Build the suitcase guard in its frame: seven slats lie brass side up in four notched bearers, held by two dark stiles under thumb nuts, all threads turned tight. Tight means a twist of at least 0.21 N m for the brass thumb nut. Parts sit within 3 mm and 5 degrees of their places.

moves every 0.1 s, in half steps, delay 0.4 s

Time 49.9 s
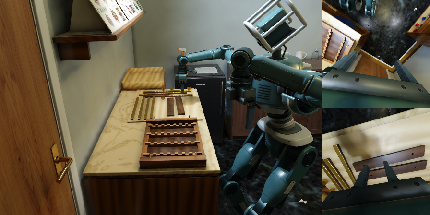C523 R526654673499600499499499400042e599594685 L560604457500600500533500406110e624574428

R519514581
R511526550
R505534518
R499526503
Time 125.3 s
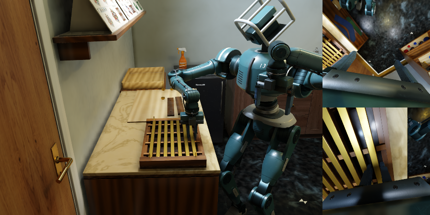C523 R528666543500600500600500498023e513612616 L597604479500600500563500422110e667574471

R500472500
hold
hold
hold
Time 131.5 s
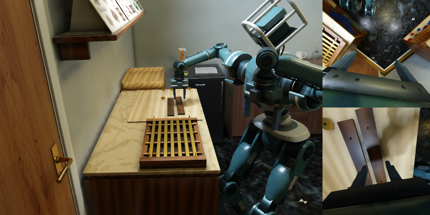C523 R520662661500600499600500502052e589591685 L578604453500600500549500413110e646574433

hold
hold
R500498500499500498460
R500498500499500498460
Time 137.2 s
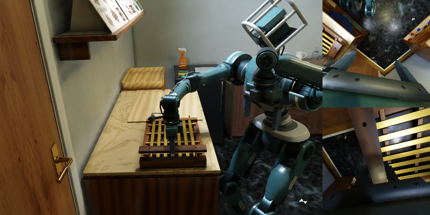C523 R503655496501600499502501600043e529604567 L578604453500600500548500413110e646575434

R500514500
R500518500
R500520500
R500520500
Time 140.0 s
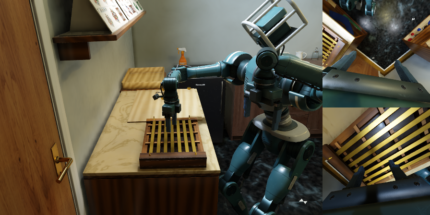C523 R503647535499600499539501592070e518604608 L578604453500600500548500413110e646574433

R501502612502532499500
R500502610500530500500
R500500610500530500500
R500500610501530497500
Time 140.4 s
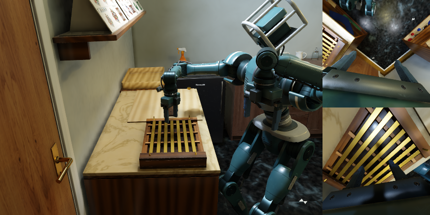C523 R504647556500600499557501582070e521604631 L578604453500600500548500413110e646574434

R500500610501530497500
R501500612502530499500
R503500610502530499500
R500500610500532500500
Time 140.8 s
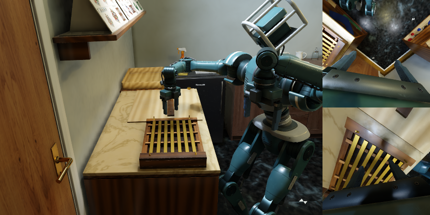C523 R504647583499600499576501565070e531603652 L578604453500600500548500413110e646574434

R500500610500532500500
R500500610502530499500
R500500610502530499500
R500502610501530502500e566488531
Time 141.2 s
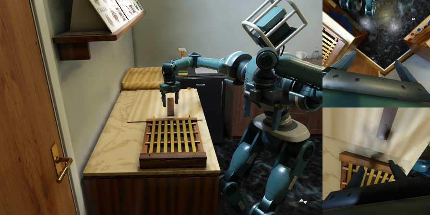C523 R504647606500600499589500546070e546600668 L578604453500600500548500413110e646574434

R501500612501530502500
R502500609500530500500
R502502602502528499500
R500516569502520499500
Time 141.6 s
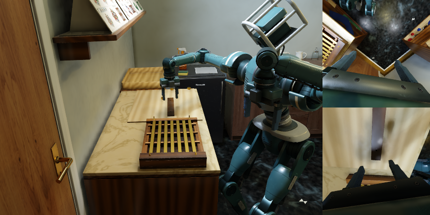C523 R505647630500600499597500525070e562595678 L578604453500600500549500413110e646574434

R500528533502510499500
R499524510
R501510504
hold
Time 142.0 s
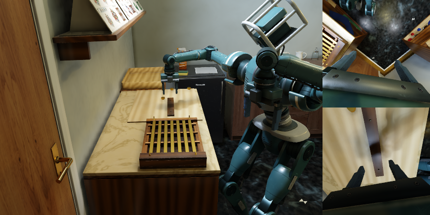C523 R505647653500600499600500503070e574593682 L578604453500600500548500413110e646574433

hold
hold
R499528498500500500484
R501558497
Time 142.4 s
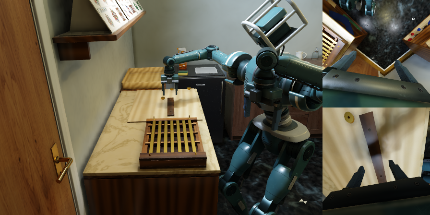C523 R505652657500600499600500498070e575593682 L578604453500600500549500413110e646574433

R502576499
R500578500e489506498
R500568500499500503500e489510498
R500548500
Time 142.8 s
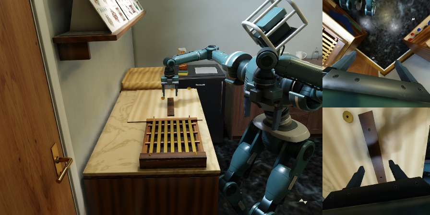C523 R505656657500600499600500498066e575593682 L578604453500600500548500413110e646574434

R500524500
R500508500
hold
R500500500500500500460
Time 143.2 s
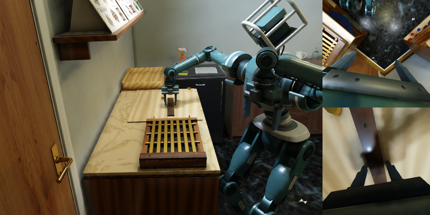C523 R505671657499600499600501498054e572594682 L578604453500600500548500413110e646574434

R500500500500500500460
R500500500500500500460
R500500500500500500490
R500500500500500500490
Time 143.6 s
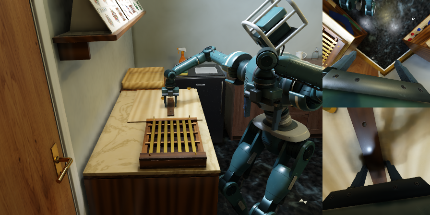C523 R505673657499600499600501498054e572594681 L578604453500600500548500413110e646574433

R500500500500500500490
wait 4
R500470500
R502438499
R501414494500496500500
R500406486501490497500
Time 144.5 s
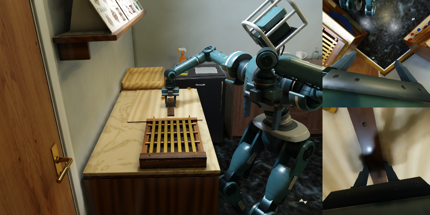C523 R505673657499600499600501498043e572594681 L578604453500600500548500413110e646574433

R499418455501470497500
R500444426500450500500
R500472405500436500500
R500490397500432500500
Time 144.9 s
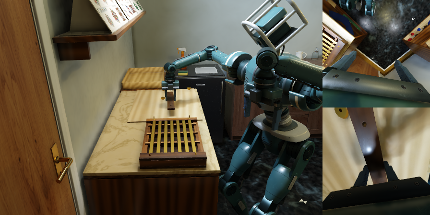C523 R505659656499600499600501500043e575593682 L578604453500600500548500413110e646574433

R499500396500430500500
R499500396500428500500
R501500395500428500500
R501500395500430500500
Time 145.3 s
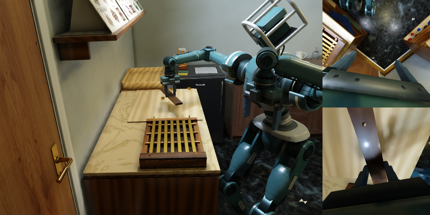C523 R505649643500600499595501532043e570594681 L578604453500600500548500413110e646574433

R502500396499430498500
R500500397497430499500
R499504400498432501500e434512443
R500510412500440500500e441510443
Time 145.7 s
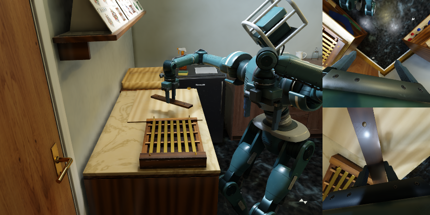C523 R505649618500600500560500580043e556597675 L578604453500600500548500413110e646574433

R500522445500462500500e467506467
R500532478e489510486
R499524496498498501500e500506500
hold
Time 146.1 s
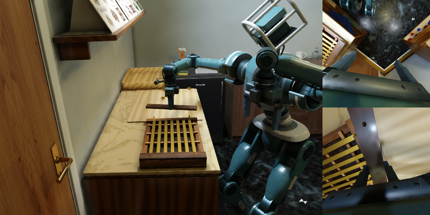C523 R505649596500600500513500599043e541601664 L578603453500600500548500413110e646574433

R500502500
hold
hold
hold
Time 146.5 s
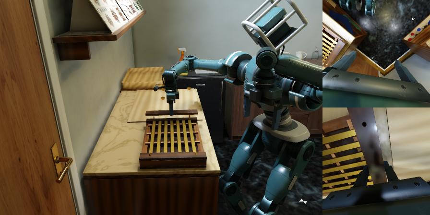C523 R505655591500600500502500600043e537603659 L578604453500600500548500413110e646574434

R501508502
R503516501
R503518501
R500514500
R500516500
R500520500
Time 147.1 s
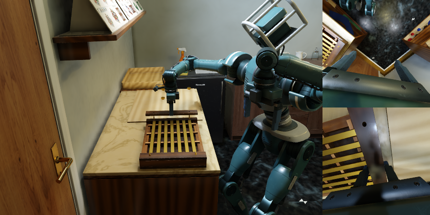C523 R505655591500600500502500600043e537603659 L578604453500600500548500413110e646574434

R500522500
R500520500
R500516500
R500510500
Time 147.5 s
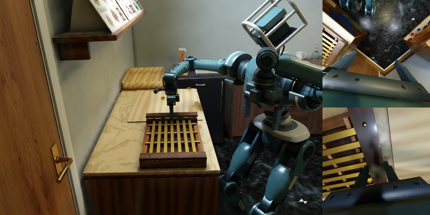C523 R505658591500600499502501600043e537604659 L578604453500600500548500413110e646574434

hold
R500502500
hold
hold
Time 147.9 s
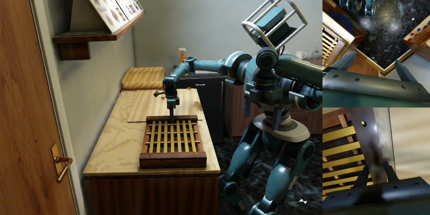C523 R505663591500600500502500600043e537605659 L578604453500600500549500413110e646574434

R500502500500500500511
hold
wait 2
R500484500
R501458502
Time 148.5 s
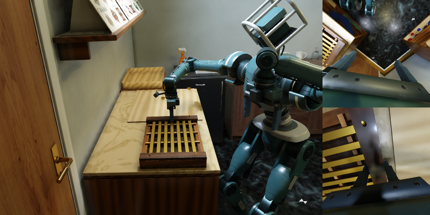C523 R505664591500600499502501600045e537605659 L578604453500600500548500413110e646574434

R505444523500506500500
R515454560500514500500
R522472588500522500500
R524490599500526500500
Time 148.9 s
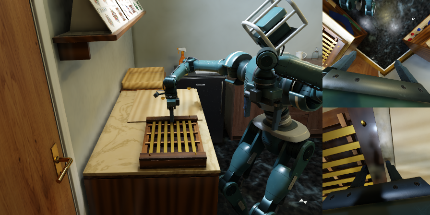C523 R505663591500600500502500600054e537605659 L578604453500600500548500413110e646574434

R524498603500526500500
R525500605500526500500
R525500605500526500500
R524500603500526500500
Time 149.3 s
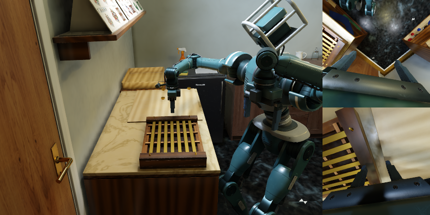C523 R507654600500600499509501600054e545601667 L578604452500600500548500413110e646574434

R524500603502526499500e588480529
R525500605502526499500e582486520
R525502605500526500500e585488517
R525502605500526500500
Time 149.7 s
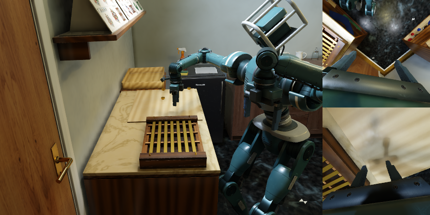C523 R513654625499600499531501595054e565595679 L578604453500600500548500413110e646574434

R525500605500526500500
R527500604502524499500
R526500602502524499500
R524500603500526500500e547496498
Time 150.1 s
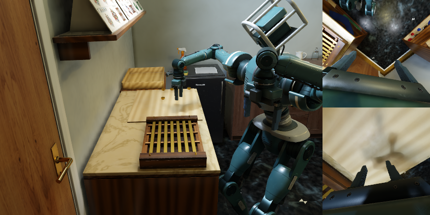C523 R519654647499600499548501587054e584591684 L578604453500600500548500413110e646574433

R525500605500526500500e539504498
R525500605500526500500
R527500604502526499500
R526500602502526499500
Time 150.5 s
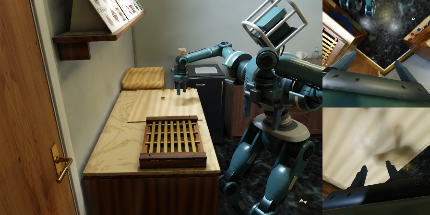C523 R525654669499600499564501577054e597588684 L578604453500600500549500413110e646574433

R526500602502526499500
R525500605501526502500
R525500605501526502500
R524500603502526499500
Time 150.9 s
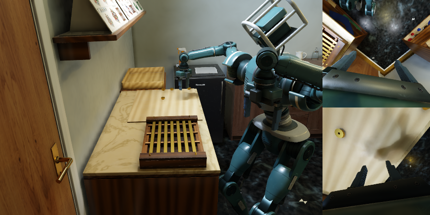C523 R530654688499600498576502565054e604588684 L578604453500600500548500413110e646574433

R524500603502526499500
R524500603502526499500
R523510590500524500500
R517524570500518500500
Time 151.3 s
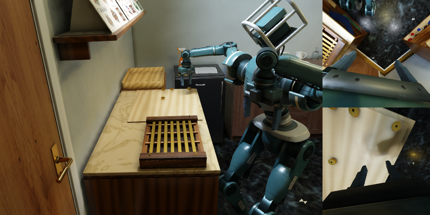C523 R536654714498600498588502547054e604589684 L578604453500600500548500413110e646574433

R508534545503510501500
R500538519
R498532504
R497518499
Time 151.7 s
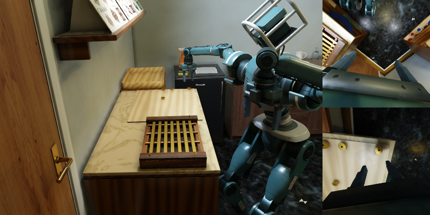C523 R542655735498600498596502529054e596592685 L578604453500600500548500413110e646574433

hold
hold
R500500500
hold
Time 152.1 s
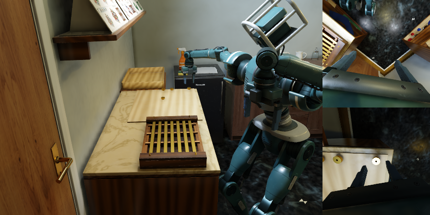C523 R543662741498600498597502525054e592596685 L578604453500600500548500413110e646574433

hold
R502522499499502498490
R501544497
R499550498
R500540500
R500522500
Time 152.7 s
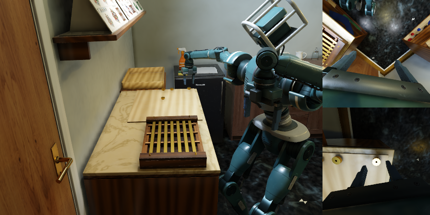C523 R543663741498600499597502525054e592597685 L578604453500600500548500413110e646574433

hold
R500500500
R500500500500500500460
R500500500500500500460
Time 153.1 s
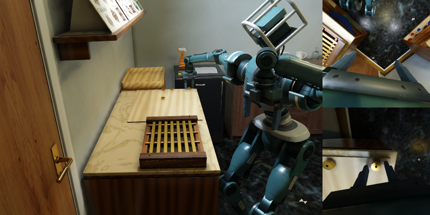C523 R543673740499600498597502524044e590601685 L578604453500600500548500413110e646574433

R500500500500500500460
R500500500500500500467
hold
hold
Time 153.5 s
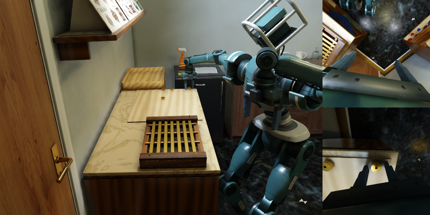C523 R543673740499600498597502524043e590601685 L578604453500600500548500413110e646574433

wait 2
R500470500
R500436500
R502410499
R500400493
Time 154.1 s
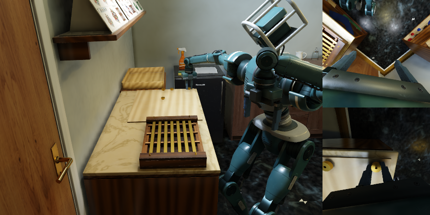C523 R543673740499600498597502524026e590601685 L578604453500600500548500413110e646574433

R495406470500496500500
R486422442500490500500
R480454415500486500500
R477484398498484501500
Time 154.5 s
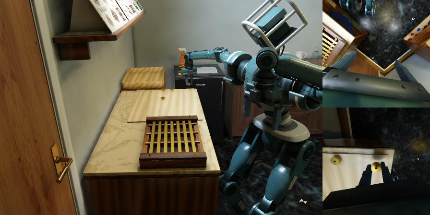C523 R543662740499600498597502524026e592596685 L578604453500600500549500413110e646574433

R477498391498482501500
R476500389498482501500
R477502388498482501500
R476502389497484499500
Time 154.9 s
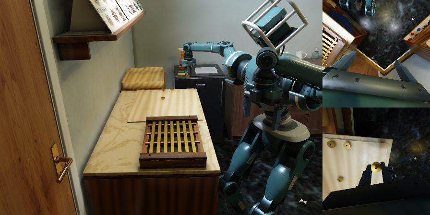C523 R540645729499600500595501530026e600588684 L578604453500600500548500413110e646574434

R475502388499484498500
R475502388500482500500
R475500388498482501500
R476500389497482499500
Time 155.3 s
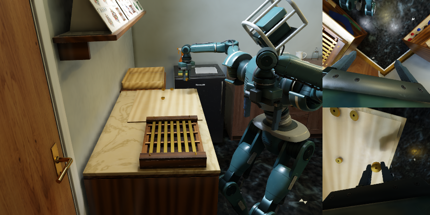C523 R535645706498600500591501542026e607586683 L578604453500600500549500413110e646574434

R476500389497482499500
R476500389498484501500
R477500388498484501500
R479500390500482500500
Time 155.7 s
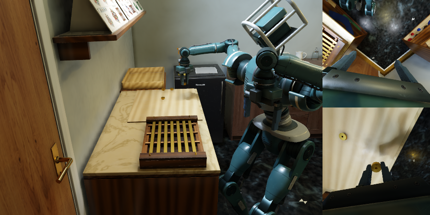C523 R530645682499600500585501553026e605584683 L578604453500600500548500413110e646574433

R479500390499482498500
R481500391499482498500
R486500390500482500500
R486500387498484501500
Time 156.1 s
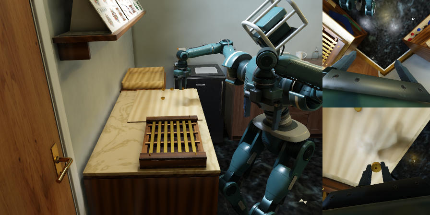C523 R525644659499600500577501564026e595585684 L578604453500600500548500413110e646574433

R489500388497484499500
R492500388499482498500
R494500387500482500500
R495500386500482500500
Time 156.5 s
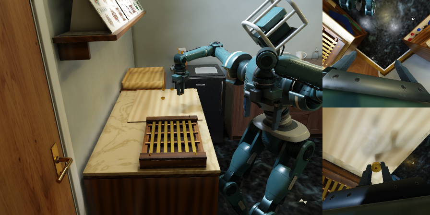C523 R521644635500600500568500573026e578588683 L578604453500600500548500413110e646574433

R498500387500482500500
R499498388498484501500e408534421
R502498389498484501500e416526411
R506500389500482500500e423522407
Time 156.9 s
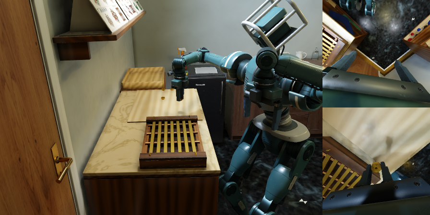C523 R519644611500600500558500581026e557596675 L578604453500600500548500413110e646574433

R509502389500482500500e432524399
R509500389498484501500e442522397
R511498388497484499500e452514393
R513500389500482500500e458490391
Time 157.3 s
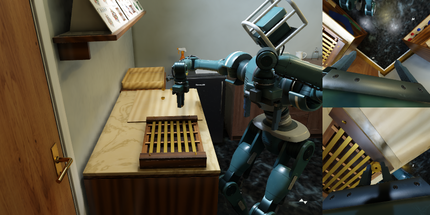C523 R518644587500600500547500588026e536604658 L578604453500600500548500413110e646574433

R513500389500482500500e467486395
R515500390498482501500e478494393
R515500390498484501500e487500392
R512500390498484501500e495498393
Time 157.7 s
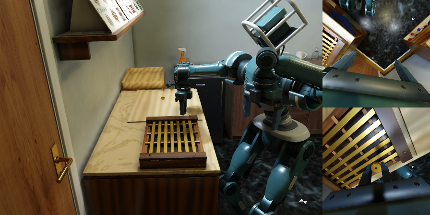C523 R520644564500600500536500593026e523608636 L578604453500600500548500413110e646574433

R513500389497482499500e503494391
R513500389498482501500e511492395
R512500390498482501500e518488393
R512500390498484501500
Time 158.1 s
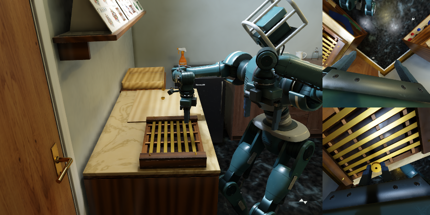C523 R523644540500600501523499597026e518606612 L578604453500600500548500413110e646574433

R512502394498484501500
R512508404498484501500
R506522439
R499534477
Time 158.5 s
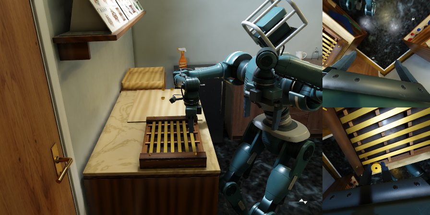C523 R525644519500600500512500599026e520605588 L578604453500600500548500413110e646574434

R495528496
R498512501499498498500
R500502500
R500500500500500500500
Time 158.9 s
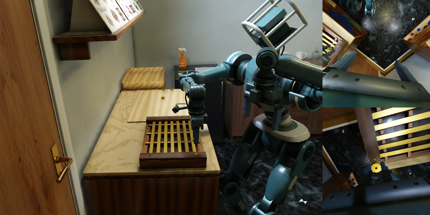C523 R528646496500600501500499600026e527604570 L578604452500600500549500413110e646575434

hold
hold
R500512500
R500526500
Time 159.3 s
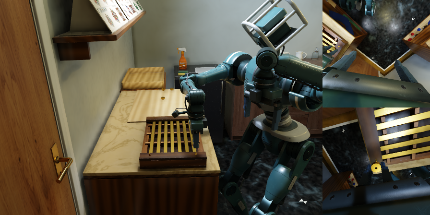C523 R527650496500600500500500600026e527606570 L578604453500600500548500413110e646575434

R500532500
R501530502
R501522502
R500514500
R500510500
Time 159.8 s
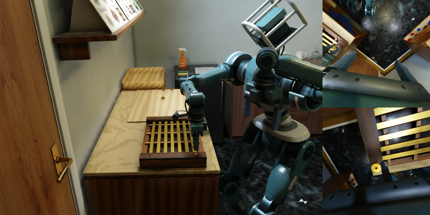C523 R528654496500600500500500600026e527607570 L578604453500600500548500413110e646575434

R500508500
R500508500
R500508500
hold
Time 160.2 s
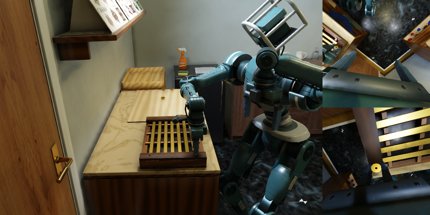C523 R528658496500600500500500600026e528610570 L578604453500600500548500413110e646575434

hold
R500502500500546500500
R500502500500592500500e502504499
R500502500500612500500
